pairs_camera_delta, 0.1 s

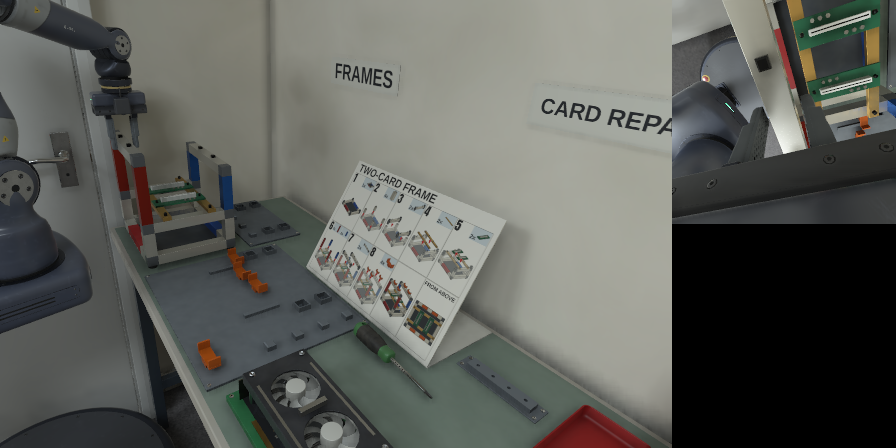R -514 -197 1040, -5 91 42, 81 -20 54, 37. Base. Camera 547, 5 -91 -41

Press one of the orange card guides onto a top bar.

position x=+8 y=-20 z=-12
